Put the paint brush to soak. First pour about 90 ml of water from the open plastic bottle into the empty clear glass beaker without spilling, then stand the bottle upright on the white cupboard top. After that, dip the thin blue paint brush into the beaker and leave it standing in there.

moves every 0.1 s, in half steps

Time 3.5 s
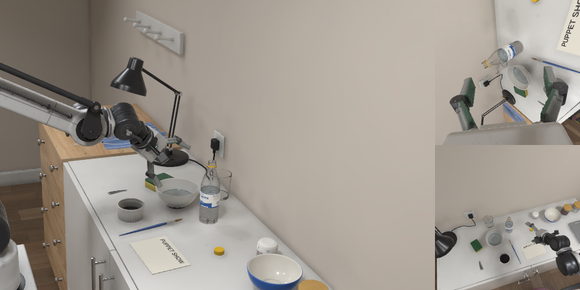C520 R479666644551569551449572453118e340575563

R523562555451464446496
R523564555451464446500
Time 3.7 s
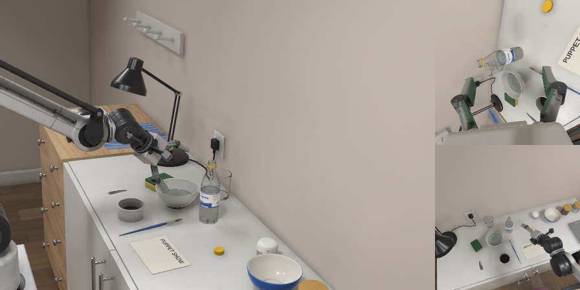C520 R481671648557568547466571439114e346573564

R523564555451462445500
R525562555449462444500
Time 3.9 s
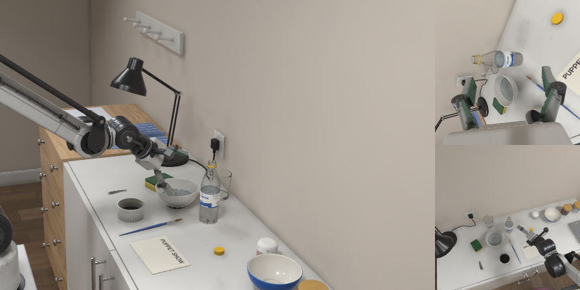C520 R483676653562564544484566427114e353572567

R525562555449462446500
R524562557449462446500
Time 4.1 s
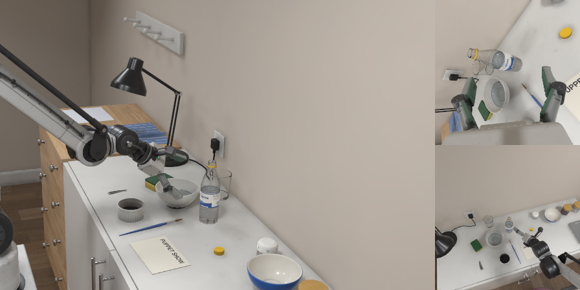C520 R485681657568560542502556417114e361572571

R522562557451462446496
R522562557451462446500
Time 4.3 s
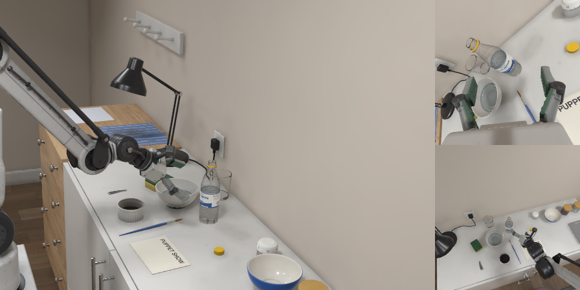C520 R487687662572555541519542411110e369572578

R523560555450464448500
R521556553454466451500
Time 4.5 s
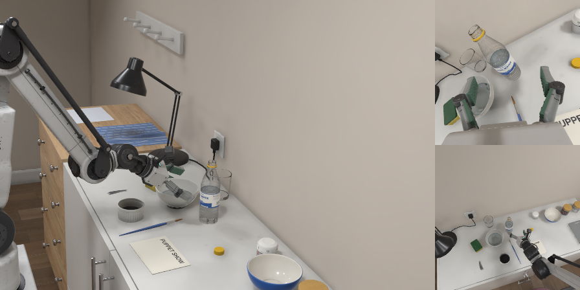C520 R489691666576550542533525409110e378573585

R518550546459470456500
R514540535469478468500
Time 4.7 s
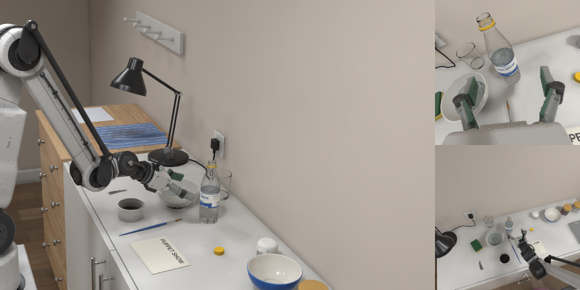C520 R490696670578545543543510410110e386576593

R510528526478484478500
hold
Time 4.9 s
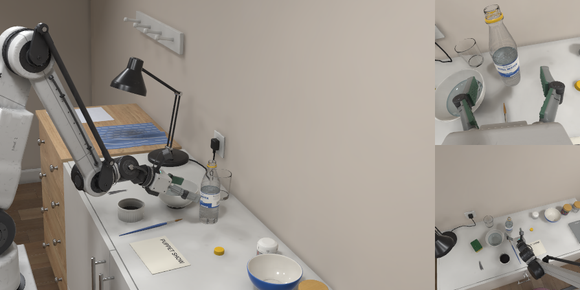C520 R491698672579543543547502412110e390577598

hold
R500504502498498498500
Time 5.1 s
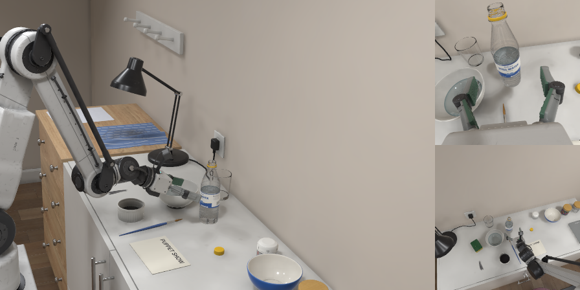C520 R491698673579542544548500412110e391578599

hold
hold
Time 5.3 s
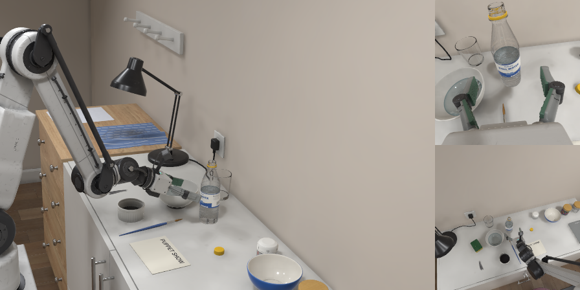C520 R491698673579542544548500413110e392578599

hold
R509502504500500500495
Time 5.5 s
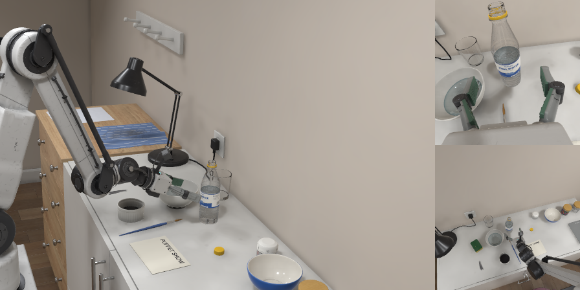C520 R491698673579542544548500413110e392578599

R521506510500500500480
R539514519
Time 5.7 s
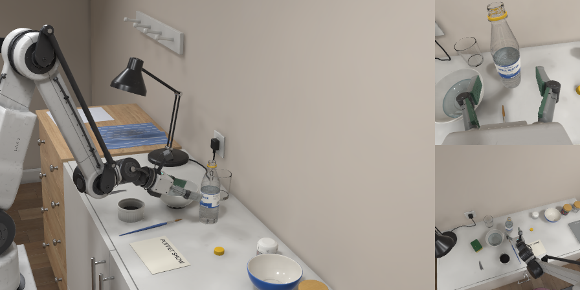C520 R493699673579542544548500413092e393579600

R554522528500500500482
R567530536
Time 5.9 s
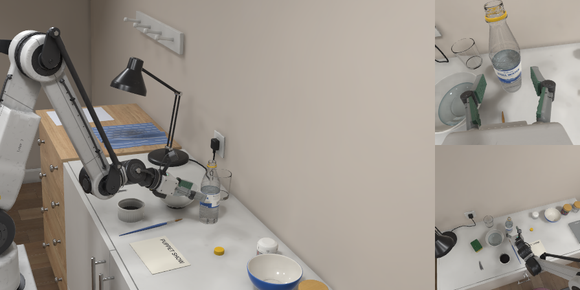C520 R497701676579542544548500413080e396580602

R572534539
R567532536
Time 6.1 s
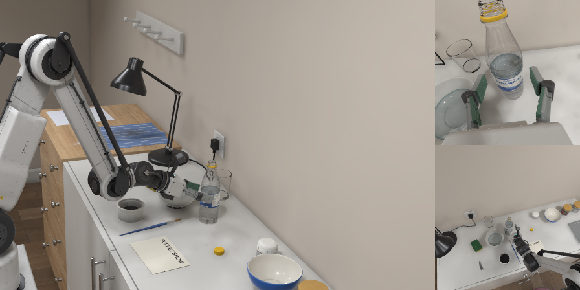C520 R503704679579542544548500413080e401583606

R556528528
R537520519
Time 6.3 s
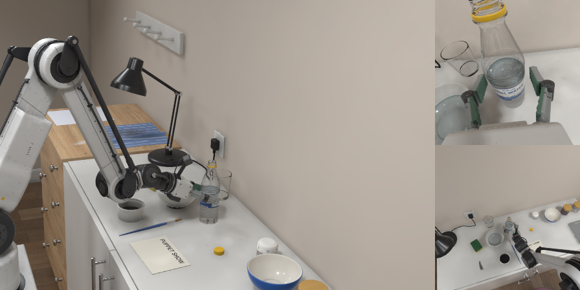C520 R508706681579542544548500413080e405586609

R524512512
hold
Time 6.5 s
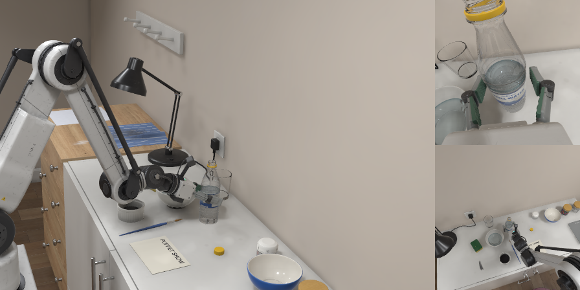C520 R510707682579542544548500413080e407587610

hold
hold
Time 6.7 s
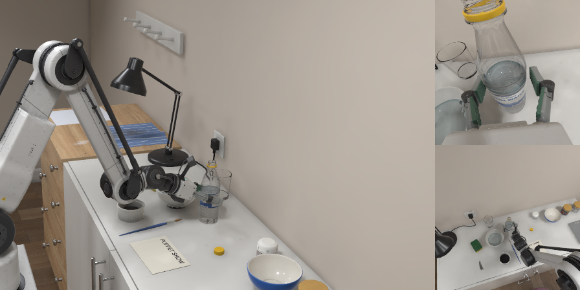C520 R510707683579542544548500413080e408587610

R500500500500500500473
hold
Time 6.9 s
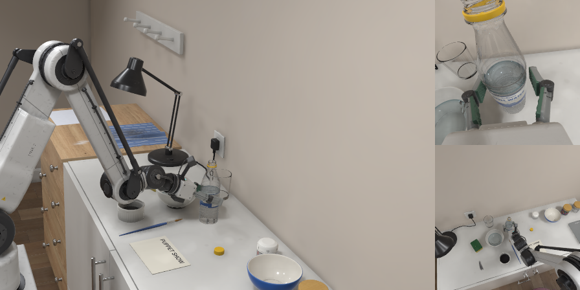C520 R510707683579542544548500413074e408587610

hold
hold
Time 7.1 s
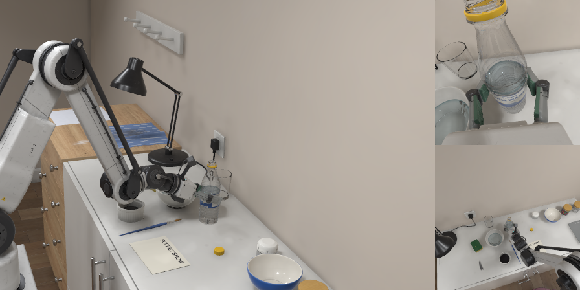C520 R510707683579542544548500413060e408587610

hold
hold
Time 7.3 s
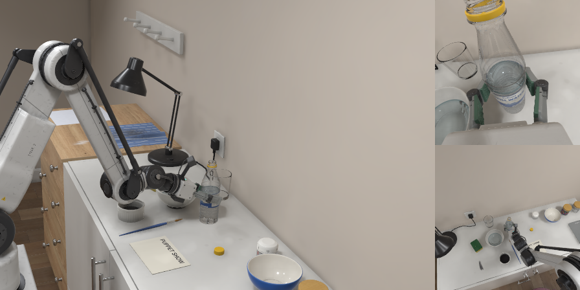C520 R510707683579542544548500413057e408587610

hold
hold
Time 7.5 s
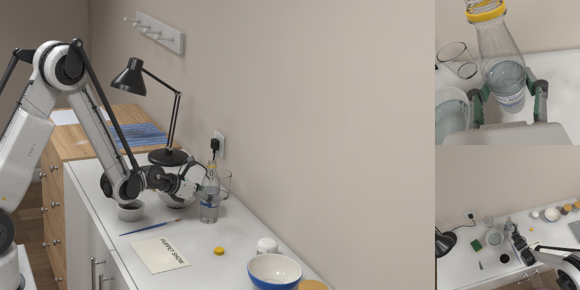C520 R510707683579542544548500413057e408587610

R500494500500500502494
R502484502
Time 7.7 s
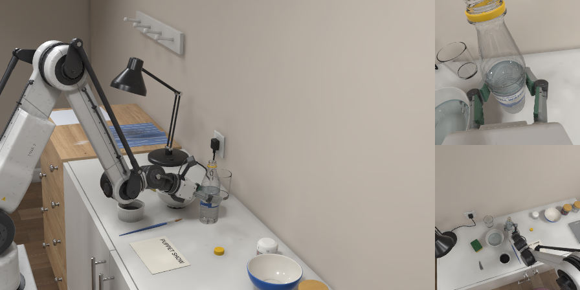C520 R510707683579542544548500413057e407587610

R505472505496502499500
R509462508492502497500
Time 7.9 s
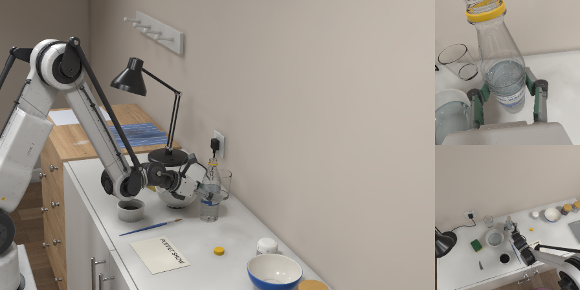C520 R510704683579543543548499412057e406586609

R520458516483502493500
R530460524475504491500
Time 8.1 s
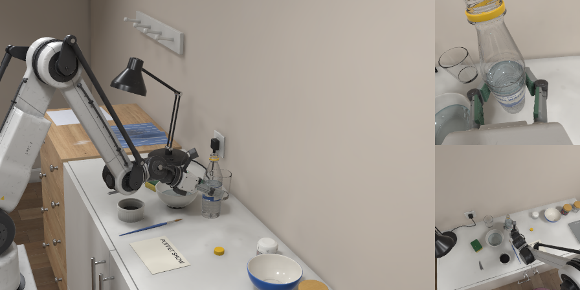C520 R512701684580544541548494412056e404585608

R543468534467504490500
R550476539462506487500
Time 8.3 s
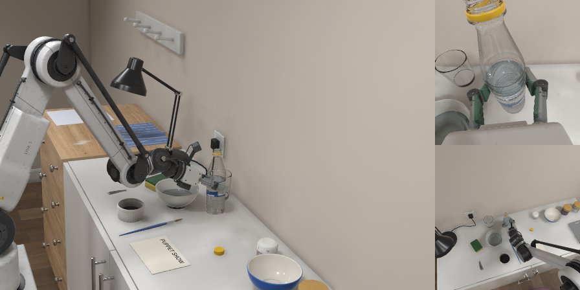C520 R516699687582545535546484413056e403585609

R555480542458506486500
R555482544458506486500
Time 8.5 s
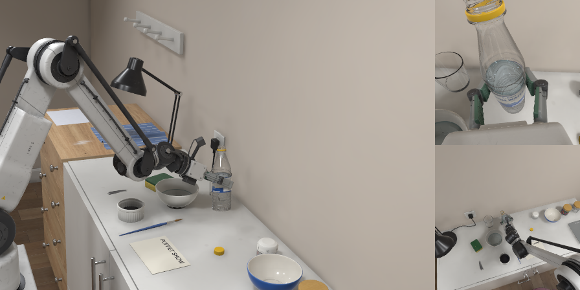C520 R520697690584546528544472415056e404586611

R552482540460506487500
R546486537466506488500
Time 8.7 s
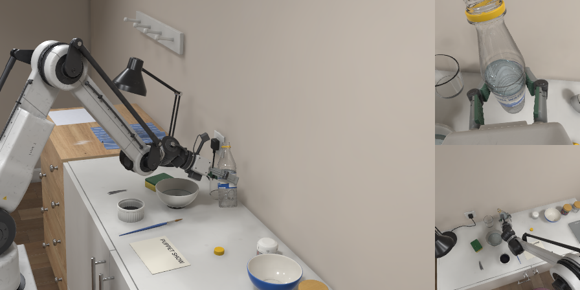C520 R524696694586546522541461418056e405588615

R534488528473506491500
R525492519481504495500
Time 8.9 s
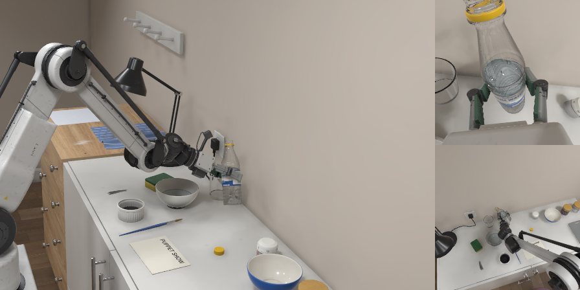C520 R527695696588545517539454420057e407590617

R512494510489502496500
R505496505
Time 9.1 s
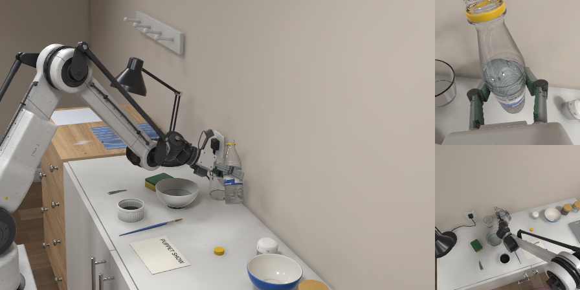C520 R528695697588545515538451421056e408591619

hold
hold
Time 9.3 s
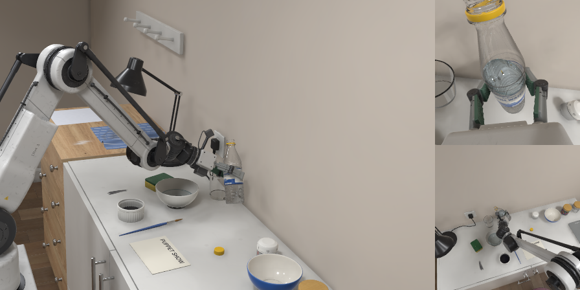C520 R528695697588544515538451422056e408591619

hold
R500500500496500499500
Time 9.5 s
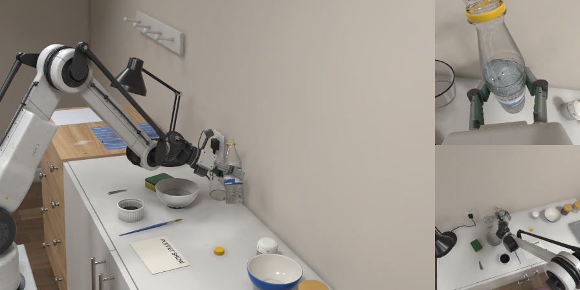C520 R528695697588544515538451422056e408591619

R500500500492500499500
R500502500486500498500
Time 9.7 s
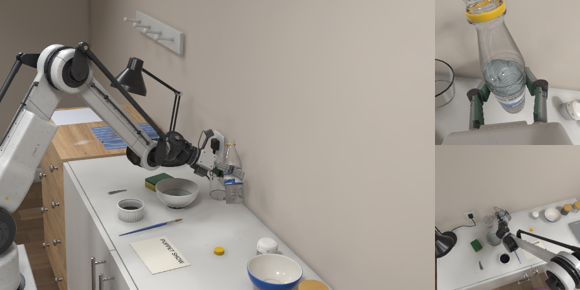C520 R529695697589544514538449423056e408592619

R500504500479500494500
R500508500471500493500
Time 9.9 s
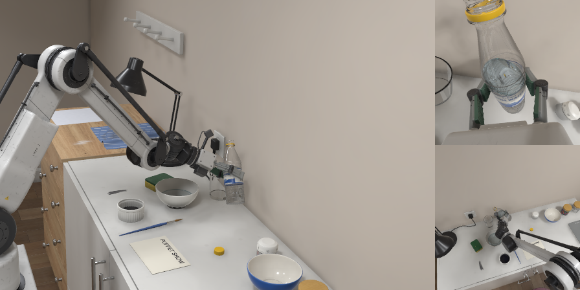C520 R529695697589544511537444426056e408592620

R502512500465500490500
R502514500457500488500
